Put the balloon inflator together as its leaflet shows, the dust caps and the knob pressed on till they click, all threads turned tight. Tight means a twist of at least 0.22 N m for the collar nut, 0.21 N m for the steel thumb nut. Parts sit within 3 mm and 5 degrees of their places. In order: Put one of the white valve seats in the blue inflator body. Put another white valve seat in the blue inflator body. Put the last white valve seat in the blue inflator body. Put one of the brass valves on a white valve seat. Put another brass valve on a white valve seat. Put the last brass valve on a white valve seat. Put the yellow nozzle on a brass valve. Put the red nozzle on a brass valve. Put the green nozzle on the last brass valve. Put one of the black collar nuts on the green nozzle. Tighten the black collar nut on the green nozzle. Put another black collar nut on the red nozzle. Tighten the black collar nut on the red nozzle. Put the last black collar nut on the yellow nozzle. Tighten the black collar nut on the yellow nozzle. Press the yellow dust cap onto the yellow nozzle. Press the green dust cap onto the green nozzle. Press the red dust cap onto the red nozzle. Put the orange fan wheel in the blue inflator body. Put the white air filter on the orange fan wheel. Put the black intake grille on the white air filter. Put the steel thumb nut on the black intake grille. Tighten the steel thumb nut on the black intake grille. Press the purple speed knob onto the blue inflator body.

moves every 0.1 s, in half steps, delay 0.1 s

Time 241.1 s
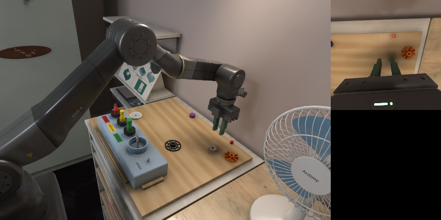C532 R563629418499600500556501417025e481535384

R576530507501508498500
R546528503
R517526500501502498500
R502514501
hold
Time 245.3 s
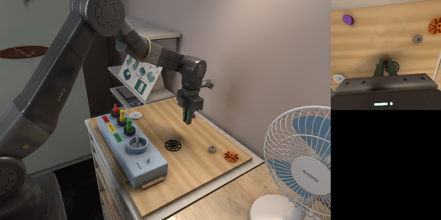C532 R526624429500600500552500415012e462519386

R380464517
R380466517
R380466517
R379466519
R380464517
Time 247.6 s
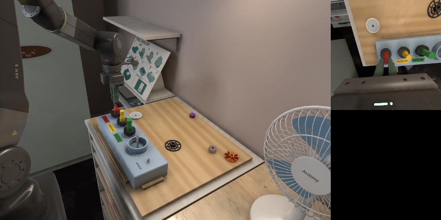C532 R455610441500600500552500415012e419497375

R499506497
R499514497
R501518498
R501518498
R501518498
R499518496
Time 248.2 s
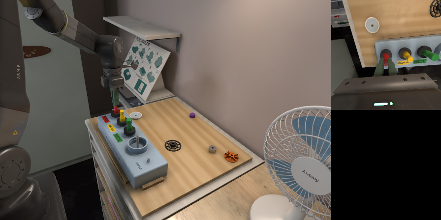C532 R455613441500600500552500415012e419498377

R499516497
R499522496
hold
hold
hold
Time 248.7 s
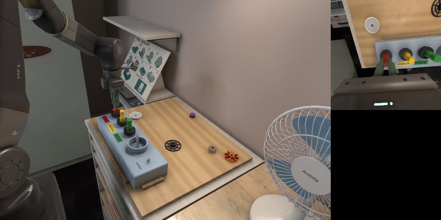C532 R455615441500600501552501415012e420498378

R499514496
R499508496
R499500496
R499496496
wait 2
R501494496
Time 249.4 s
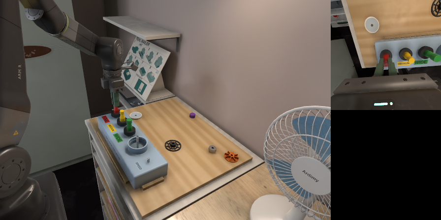C532 R455615441500600500552500415012e419498378

hold
hold
R499494497500500500511
hold
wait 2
R501500498
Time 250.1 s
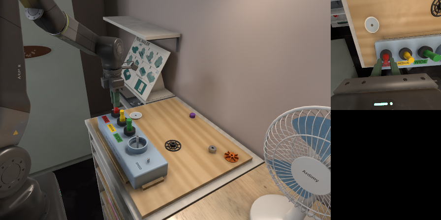C532 R455614441500600500552500415023e419498378

hold
hold
hold
R504482495
R513468492500500500540
R540468482500502500540
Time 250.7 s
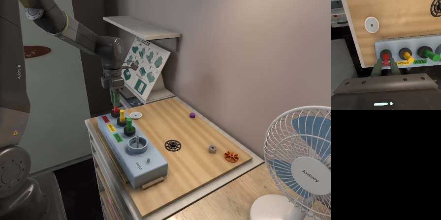C532 R455613441500600500552500415023e419497377

R569478473500506500540
R593496464500508500540
R607514459500506500540
R614524457500506500523
R612526456501508498500
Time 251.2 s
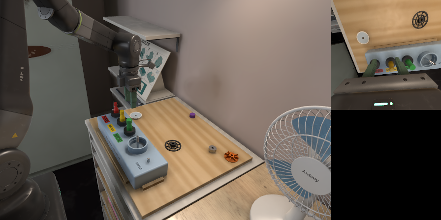C532 R475610434499600500548500412063e427498375

R612524458501508498500
R612524458501508498500
R612526458501506498500
R612526458499506497500
R610524458498508499500
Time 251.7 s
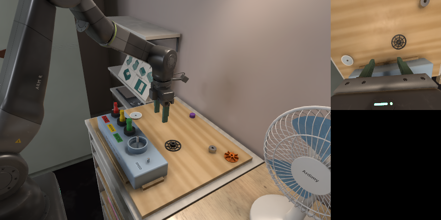C532 R505617423499600501542501409065e445505378

R610524458500508500500
R610526458501508498500
R612526458501506498500
R612524458501506498500
R612524458501508498500
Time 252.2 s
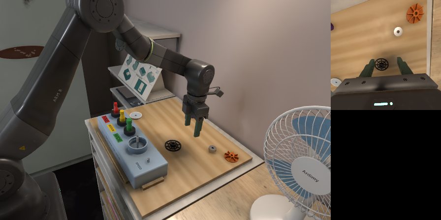C532 R536624412499600500536500407065e465516378

R610526458498508499500
R607526459498508499500
R595528463501506498500
R576528469501504498500
R546528482
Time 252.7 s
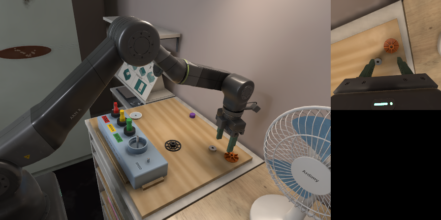C532 R565632401499600500530500405065e485534376

R519526494501502498500
R503516499
hold
hold
hold
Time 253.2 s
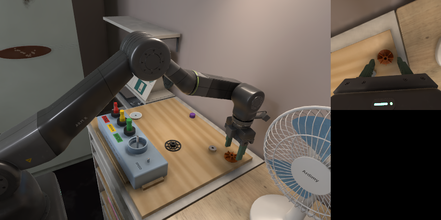C532 R572637399500600500528500404065e490541376

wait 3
R497498501
hold
R497498501
hold
hold
R498508499
R498518499
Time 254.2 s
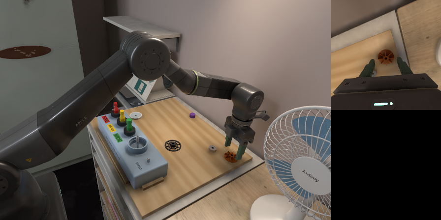C532 R572637399500600500528500404065e490541376

R498522499
R498518499
R498510499
hold
hold
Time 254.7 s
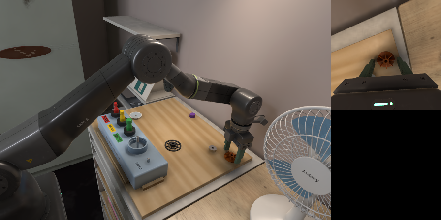C532 R572642399500600500528500404065e491543377

R497498501500500500485
hold
R498498499
hold
hold
hold
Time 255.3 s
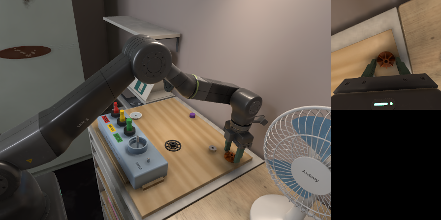C532 R572642399500600500528500404052e491543377

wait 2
R494482500
R484466499
R454456497
R424456493
R401456491
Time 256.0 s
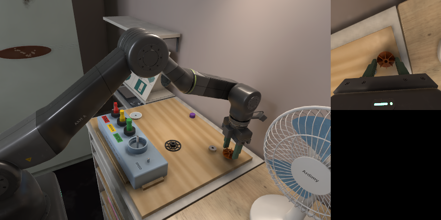C532 R568637399500600500528500404052e487537376

R391458492
R386458492
R387458490
R387458490
R387458490
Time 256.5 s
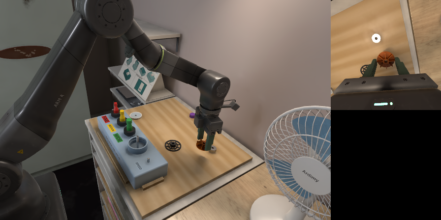C532 R539625397501600500528500404052e467514371

R387458490
R387460490
R387460490
R388458488
R389458489
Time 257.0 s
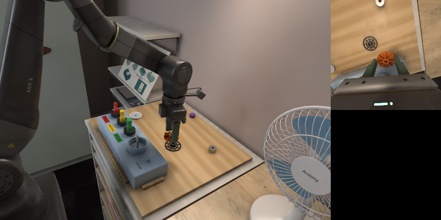C532 R509615394501600500528500404052e443498363

R395464491
R413478493
R436492495
R465510496
R485522499
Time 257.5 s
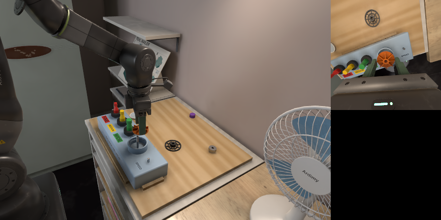C532 R484608392501600500528500404052e424491352

R496516499
R500504500
hold
hold
hold
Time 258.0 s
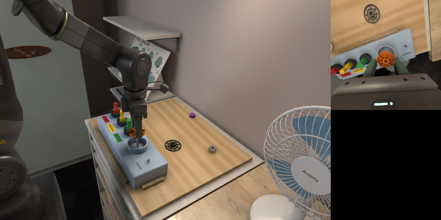C532 R483611392500600500528500404052e424491353

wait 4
R501502498
hold
hold
hold
R498508499
R498518499
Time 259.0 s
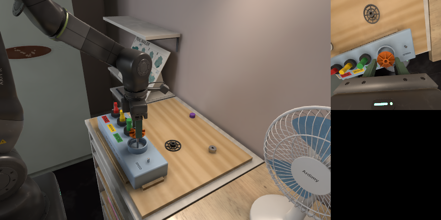C532 R483611392500600500528500404052e425491354

R501526498
R501528498
R499530497
R498530499
R498526499
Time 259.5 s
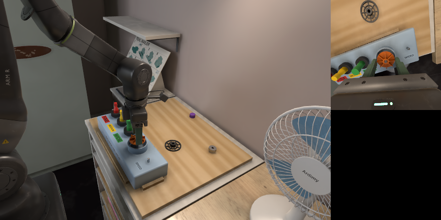C532 R483618392500600500528500404052e428493357

R498520499
R498510499
hold
hold
R499500497500500500511
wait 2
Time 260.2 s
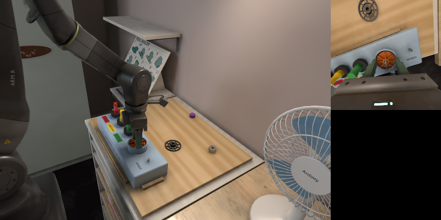C532 R483622392500600500528500404052e431494360

hold
hold
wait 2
R500498500
hold
hold
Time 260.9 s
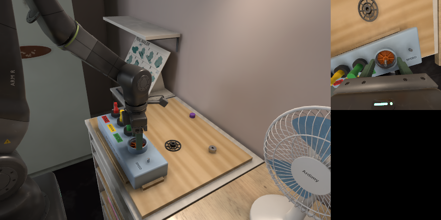C532 R483622392500600500528500404063e431494360

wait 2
R498482499
R499462504500500500509
R495438521
R492428546
R489448575
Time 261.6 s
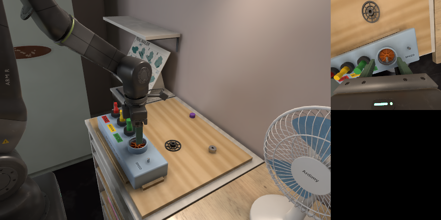C532 R483615394500600500528500404063e427492357

R486478595
R485500611
R483514615
R484532613
R485546609
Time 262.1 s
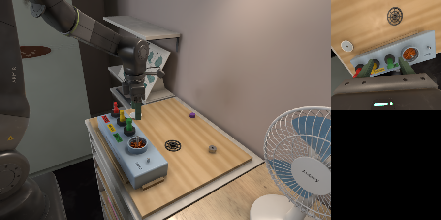C532 R479609419500600499528499404072e427495367

R486554607
R485556605
R485558603
R484558600
R486556590
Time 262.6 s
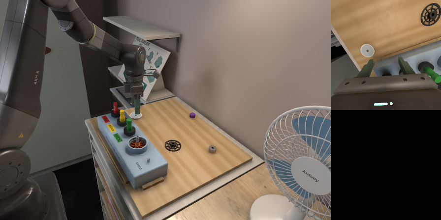C532 R475623449500600499528499404072e431507391

R489552575
R495544545
R499532516
R500516500
R499504497
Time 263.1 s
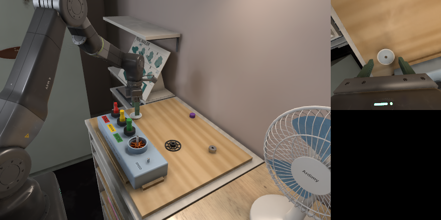C532 R473636465500600499528499404072e433519405

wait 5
R499498496
hold
hold
hold
R499510496
R499522496
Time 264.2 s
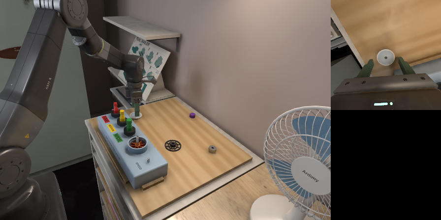C532 R472637465500600500528500404072e433519406

R501528496
R501522498
R499512497
hold
hold
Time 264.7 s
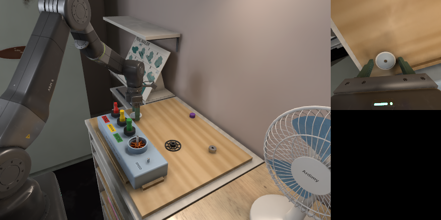C532 R473643465500600500528500404072e434522408

R499498497500500500484
hold
hold
hold
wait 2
R500482494
